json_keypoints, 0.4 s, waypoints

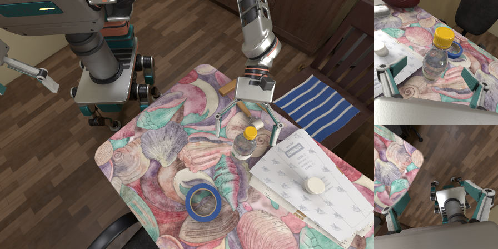R 486 94 278, 0 0 -100, 0 -100 0, 144. L 579 677 124, 80 -15 -58, -18 -98 0, 144. Camera 784 564 686, -42 -9 -90, -3 100 -9
{"right": {"points": [486.4, 93.6, 397.7, 486.4, 175.5, 277.7, 486.3, 11.7, 277.7]}, "left": {"points": [483.0, 694.4, 193.6, 564.7, 596.1, 124.6, 594.1, 757.4, 124.3]}}

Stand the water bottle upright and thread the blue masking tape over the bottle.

{"right": {"points": [486.2, 93.3, 398.0, 486.2, 175.3, 278.0, 486.0, 11.4, 278.0]}, "left": {"points": [494.5, 690.5, 183.0, 576.8, 592.7, 113.8, 605.5, 754.1, 114.0]}}
